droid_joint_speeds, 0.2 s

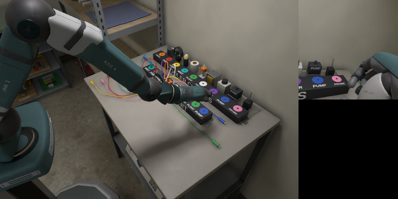R joints 9 33 111 -25 31, 704 -67 973, 49 24 -84, 79 -54 31, 11, tips 18 29 106, 18 65 108, 6 44 75. Torso joints 624. Base. Camera 349 -540 1537, 23 69 -69, 92 -38 -8

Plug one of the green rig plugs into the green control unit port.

[0.09, -0.03, -0.16, 0.36, -0.71, 0.89, 0.000, 0.000, 0.000, 0.000, 0.000, 0.000, 0.000, 0.000, 0.000, 0.000, 0.000, 0.000, 0.00]
